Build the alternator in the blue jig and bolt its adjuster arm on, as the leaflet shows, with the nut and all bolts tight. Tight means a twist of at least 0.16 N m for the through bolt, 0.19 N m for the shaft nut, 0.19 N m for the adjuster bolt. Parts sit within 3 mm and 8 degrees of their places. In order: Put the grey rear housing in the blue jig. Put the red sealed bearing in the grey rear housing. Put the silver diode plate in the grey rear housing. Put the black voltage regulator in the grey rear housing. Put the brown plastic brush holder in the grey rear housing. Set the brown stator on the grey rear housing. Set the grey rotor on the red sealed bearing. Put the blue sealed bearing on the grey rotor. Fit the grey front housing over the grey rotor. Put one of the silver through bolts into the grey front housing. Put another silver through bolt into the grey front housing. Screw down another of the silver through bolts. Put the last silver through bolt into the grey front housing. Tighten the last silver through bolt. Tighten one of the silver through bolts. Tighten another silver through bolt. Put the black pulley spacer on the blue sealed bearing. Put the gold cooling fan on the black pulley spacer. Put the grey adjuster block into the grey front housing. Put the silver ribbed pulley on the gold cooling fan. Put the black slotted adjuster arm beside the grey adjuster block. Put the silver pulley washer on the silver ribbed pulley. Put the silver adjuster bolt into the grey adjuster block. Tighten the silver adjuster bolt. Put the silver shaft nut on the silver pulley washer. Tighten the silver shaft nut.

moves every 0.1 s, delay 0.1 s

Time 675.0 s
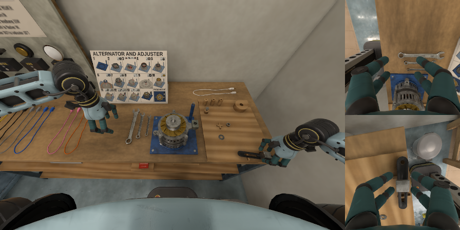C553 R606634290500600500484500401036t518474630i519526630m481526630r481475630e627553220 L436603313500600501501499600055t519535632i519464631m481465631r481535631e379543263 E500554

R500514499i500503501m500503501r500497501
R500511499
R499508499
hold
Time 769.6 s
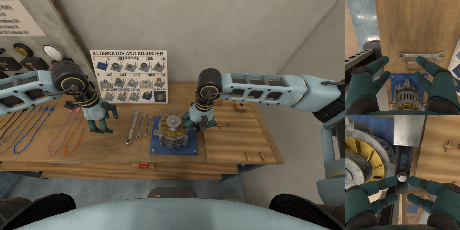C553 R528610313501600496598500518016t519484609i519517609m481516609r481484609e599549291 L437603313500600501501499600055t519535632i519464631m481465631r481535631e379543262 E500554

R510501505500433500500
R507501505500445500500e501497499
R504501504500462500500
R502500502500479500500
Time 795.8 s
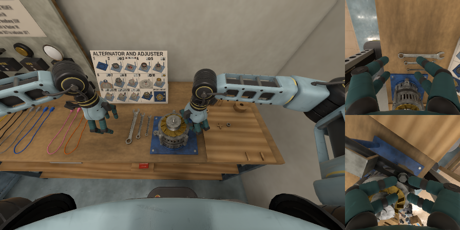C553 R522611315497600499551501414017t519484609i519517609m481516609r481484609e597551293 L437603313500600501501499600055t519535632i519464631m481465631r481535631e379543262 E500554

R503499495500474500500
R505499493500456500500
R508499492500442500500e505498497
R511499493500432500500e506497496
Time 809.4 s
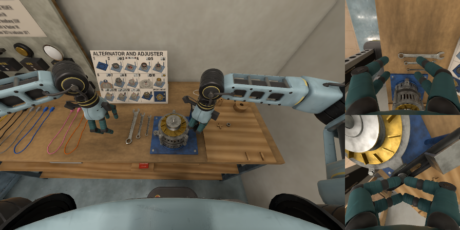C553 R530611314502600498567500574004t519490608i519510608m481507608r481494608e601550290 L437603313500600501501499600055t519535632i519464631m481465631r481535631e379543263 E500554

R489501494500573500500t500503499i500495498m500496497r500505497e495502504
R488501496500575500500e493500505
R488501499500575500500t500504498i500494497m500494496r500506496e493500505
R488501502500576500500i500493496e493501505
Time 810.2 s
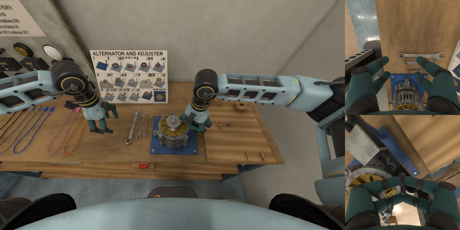C553 R523611314498600498571500430004t519490608i519510608m481506608r481495608e597550292 L437603313500600501501499600055t519535632i519464631m481465631r481535631e379543262 E500554

Ri500490493m500491493r500509493
hold
Rt500507495i500489492m500490492r500510492
hold
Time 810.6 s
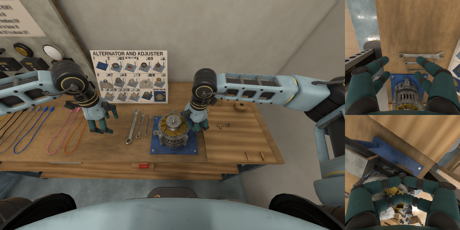C553 R522611315498600499551500414004t519490608i519510608m481506608r481495608e597550293 L437603313500600501501499600055t519535632i519464631m481465631r481535631e379543262 E500554

Rt500508494i500488491m500489491r500511491
Rt500504497i500493496m500494496r500506496
Rt500499500i500500501m500501500r500499500
Rt500498500i500502500m500502500r500498500
Rt500495500i500505500m500504500r500496500
Rt500493501i500508501m500508500r500491500
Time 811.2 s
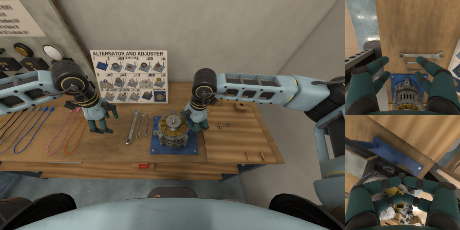C553 R522611315498600499550500413004t519490608i519510608m481507608r481494608e597550293 L437603313500600501501499600055t519535632i519464631m481465631r481535631e379543263 E500554

Ri500509501r500491501
Rt500498501i500505501m500506501
Ri500501500
Ri500498500r500498500
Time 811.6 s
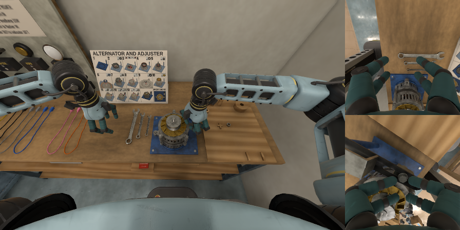C553 R522611315498600499550500413019t519483609i519518609m481514608r481486609e597551293 L437603313500600501501499600055t519535632i519464631m481465631r481535631e379543262 E500554

Rm500501500
R501500498500495500500m500501500
R501499497500486500500
R503499495500471500500
R506499493500453500500
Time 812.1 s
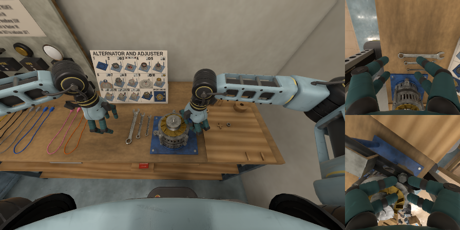C553 R522611315498600499555500416016t519484609i519517609m481516609r481484609e597551293 L437603313500600501501499600055t519535632i519464631m481465631r481535631e379543262 E500554

R509499492500439500500
R511500494500431500500
R511500496499436500500e505497497
R509500498499448500500
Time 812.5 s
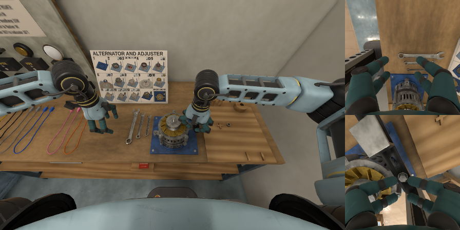C553 R525611313499600497593500462016t519484609i519516609m481516609r481484609e598551292 L437603313500600501501499600055t519535632i519464631m481465631r481535631e379543262 E500554

R506500499500465500500
R504500499500481500500
hold
hold
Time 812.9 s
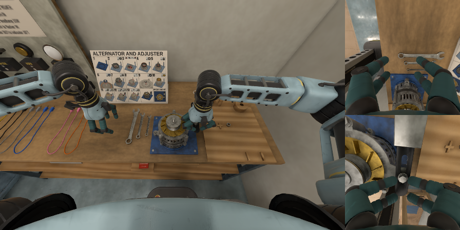C553 R527611313500600497600500509016t519484609i519516609m481516609r481484609e599550291 L437603313500600501501499600055t519535632i519464631m481465631r481535631e379543262 E500554

hold
hold
Rt500505500i500495500m500495500r500505500
hold
Rt500505500m500495500
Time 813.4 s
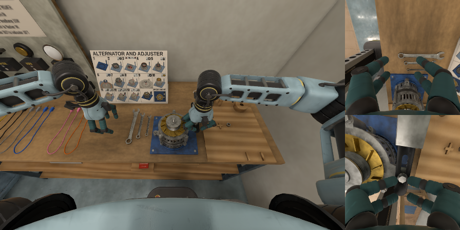C553 R527611313501600497599500512013t519486609i519515609m481515609r481485609e599550291 L437603313500600501501499600055t519535632i519464631m481465631r481535631e379543262 E500554

Rt500503500i500495500m500495500r500505500
Rt500500499i500500501m500495500r500505500
R500500500i500501500m500495500r500505500
Rm500495500r500505500
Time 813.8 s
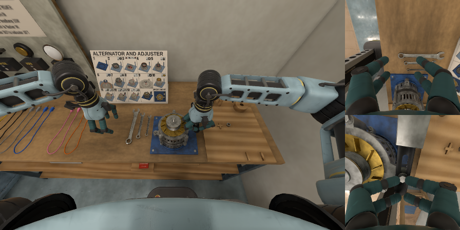C553 R527611313501600497599500511008t519488609i519512610m481509609r481491609e599550291 L437603313500600501501499600055t519535632i519464631m481465631r481535631e379543262 E500554

Rt500501500i500498499m500500499r500500499
Rt500503498i500494497m500497497r500503497
hold
hold
Rt500502500r500502499
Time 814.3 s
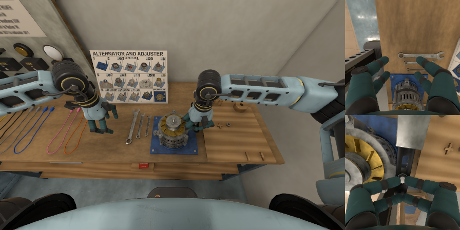C553 R527611313500600497599500511004t519490607i519510608m481506608r481493608e599550291 L437603313500600501501499600055t519535632i519464631m481465631r481535631e379543262 E500554

hold
Rt500502500i500496498m500497498r500503498
Rt500502499i500495497m500496497r500504497
Rt500503498i500494496m500495497r500505497
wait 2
Rt500504498i500492495m500494496r500506496
hold
Rt500505497i500491494m500493495r500507495
hold
Ri500490493m500492494r500508494
Rt500506496i500489492m500491493
Rr500509493
hold
Rt500507495i500487491m500490492r500510492
hold
Rt500508494i500486490m500489491r500511491
R500501498500503500500
R499501498500507500500t500509494i500485489m500488490r500512490
R498501498500511500500
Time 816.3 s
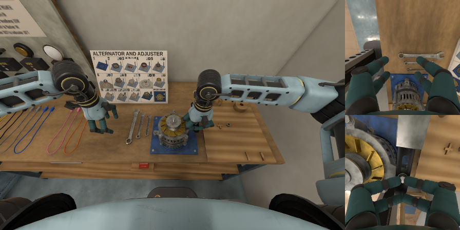C553 R527611313500600497599500511003t519491608i519510608m481505607r481495607e599550291 L437603313500600501501499600055t519535632i519464631m481465631r481535631e379543262 E500554

R498501498500515500500t500509493i500484488m500487489r500513489
R498501499500517500500
R497501499500518500500t500510492i500483486m500486488r500514488
R497501499500518500500
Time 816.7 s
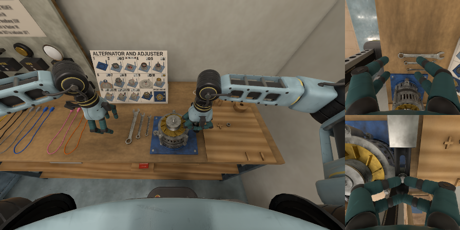C553 R526611313500600497600500496003t519491608i519510608m481505607r481495607e599550291 L437603313500600501501499600055t519535632i519464631m481465631r481535631e379543262 E500554

R497501499499516501500t500511491i500483485m500485487r500514487
R498501499499513501500
R499501499500509500500i500482484m500485486r500515486
Rt500512490i500481483m500484485r500516485
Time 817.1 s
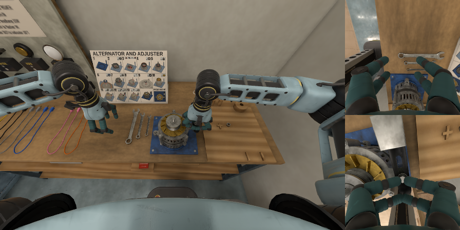C553 R525611313499600497598500478003t519491608i519510608m481505607r481495607e599550291 L436603313500600501501499600055t519535632i519464631m481465631r481535631e379543262 E500554

R499501498500503500500
Ri500480482m500484484r500516484
Rt500513489i500480481m500483483
Rr500517483
